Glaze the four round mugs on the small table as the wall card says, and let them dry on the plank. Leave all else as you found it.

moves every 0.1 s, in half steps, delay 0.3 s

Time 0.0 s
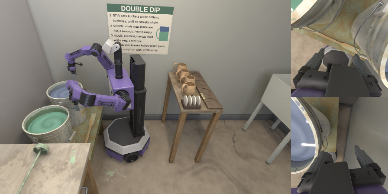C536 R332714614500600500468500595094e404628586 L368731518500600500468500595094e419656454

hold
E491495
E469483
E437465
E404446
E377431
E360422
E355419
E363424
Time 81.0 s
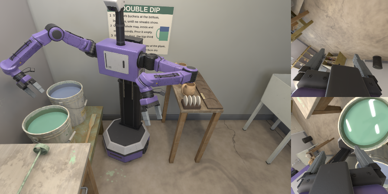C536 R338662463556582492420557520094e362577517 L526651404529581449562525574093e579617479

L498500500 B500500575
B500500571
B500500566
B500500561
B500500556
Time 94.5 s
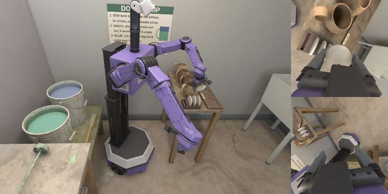C536 R557662382514582555472556422094e506576411 L622669522531587539585457531086e590602580

L572518513530530521500
L569538512528530523500
L569558510528530525500
L567578510528530525500
L565590508526530526500
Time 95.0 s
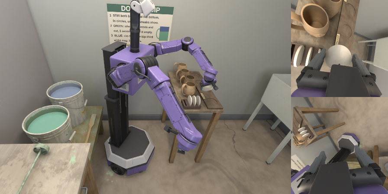C536 R557662382514582555472556422094e506576411 L637671525525581552595469502086e590601568

L563594508526530524500
L557590507524528524500
L545570504518524518500
L530548501513516511500
L516526501507510505500
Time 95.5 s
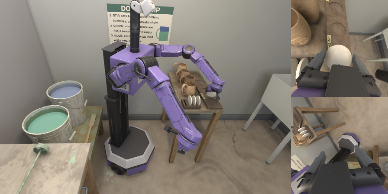C536 R557662382514582555472556422094e506576411 L650686527522575562597488480086e591612554

L506514501
hold
hold
hold
hold
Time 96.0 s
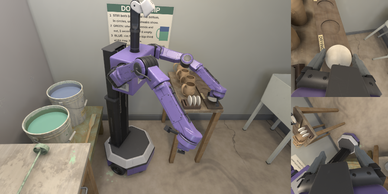C536 R557662382514582555472556422094e506576411 L657696527523571567595499468086e588624544

L500518500500500502500
L500534502
L498540500
L500532500
L500522500
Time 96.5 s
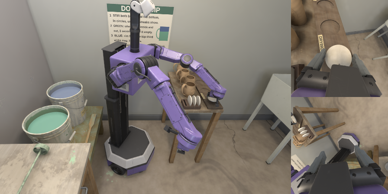C536 R557662382514582555472556422094e506576411 L657697527523571567595499468086e588625544

L500516500
hold
L500504500500500502510
hold
hold
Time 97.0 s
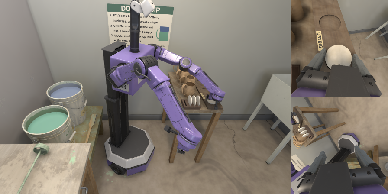C536 R557662382514582555472556422094e506576411 L657703527523571567595500468086e586631541

hold
hold
hold
L496470500500498498500
L490436499497496494500
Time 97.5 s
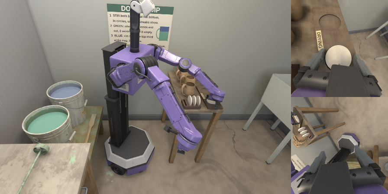C536 R557662382514582555472556422094e506576411 L657704527522571567595501468094e585632540

L474408496489488487500
L453402496482480482500
L439400496476474478500e520400589
L435402494474470474500e510414589
L433406492472470475500
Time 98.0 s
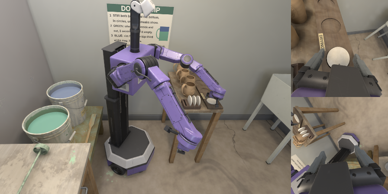C536 R557662382514582555472557422094e506577411 L656696527523572566595497470094e589623546

L433414490472470475500
L431432490472468477500
L429450491472468477500
L429470489472468477500
L428484487470470477500
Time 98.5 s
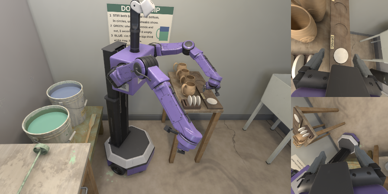C536 R557662382514582555472557422094e506576411 L643676525525579556597475491094e591604564

L426494487470470477500
L426498487468470477500
L426500487468470479500
L428500485470470479500
L428500485470470479500
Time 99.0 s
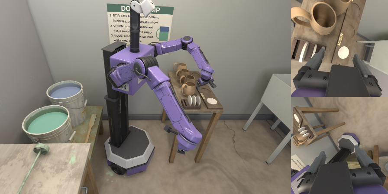C536 R557662382514582555472557422094e506576411 L627669523529585544589460519094e590600577

L428500485470470477500
L428498485470472477500
L428498485470472477500
L428500485470472479500e501520510
L430500484468470479500e502524502
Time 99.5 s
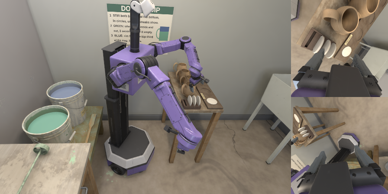C536 R557662382514582555472557422094e506576411 L612669520535588531575453548094e589603585

L434502482468470479500
L438504484468470477500
L449514487470472479500
L463522489470472479500
L481534492468470481500
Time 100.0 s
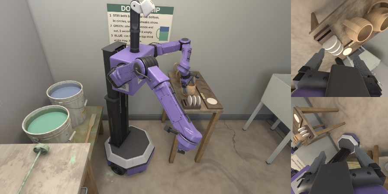C536 R557662382514582555472556422094e506577411 L597669516545587519554456572094e589607587

L495542494468470481500
L504546496468470481500
L506548495468470479500
L506548495468470479500
L506548495468472479500
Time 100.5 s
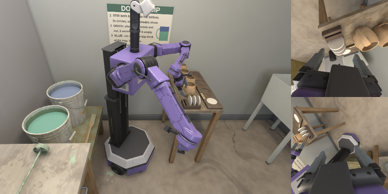C536 R557662382514582555472556422094e506577411 L590675514557582510528470591094e590614584

L508546495468472481500
L508542495470474483500
L506534497479480486500
L502522498485486491500
L500512498
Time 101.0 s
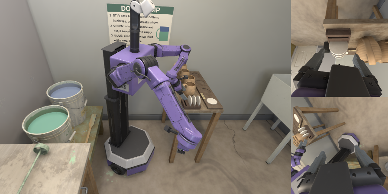C536 R557662382514582555472556422094e506577411 L591684513566575505506488599094e591621583

L500506500496496498500
hold
hold
hold
L516520501500500498500
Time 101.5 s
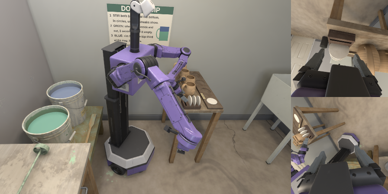C536 R557662382514582555472556422094e506577411 L592689512570571504495499600094e591625581

L532538501500500496500
L538546502
L536542503
L530532503
L524526502
